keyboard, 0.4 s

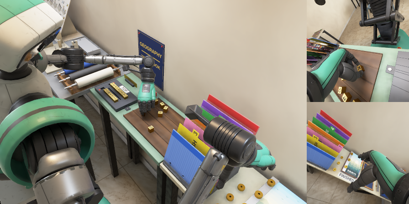R 197 493 337, 0 100 0, 82 0 58, 96, tips 15 -12 123, 21 106 124, 4 106 125, -13 107 122, -28 104 102. L -46 751 837, -1 100 0, 10 0 100, 7, tips 15 -31 124, 15 -62 125, 6 -44 74, -10 -40 66, -22 -39 59. Base. Camera 1585, 0 64 77, 100 0 0

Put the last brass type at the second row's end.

L> a1 r15 w1 x7 thumb 0 -6 -2 index 1 6 -2 middle 0 0 -3 ring 0 0 -3 little 1 0 -3
